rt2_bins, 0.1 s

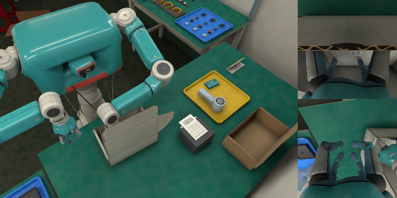R 372 -165 141, 6 1 -100, 70 71 4, 31, tips 0 -22 123, 22 0 123, 0 22 123, -22 0 123. L 431 -4 19, 10 0 -99, -70 72 -7, 90, tips 0 51 123, 52 0 123, 0 -51 123, -51 0 123. Base. Camera 869 -97 941, -50 30 -81, 52 86 0

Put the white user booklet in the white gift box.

0 128 128 128 128 128 128 192 128 128 128 128 128 128 128 128 128 128 128 128 128 128 128 128 128 128 74 128 128 128 129 128 129 128 128 128 128 128 128 128 128 128
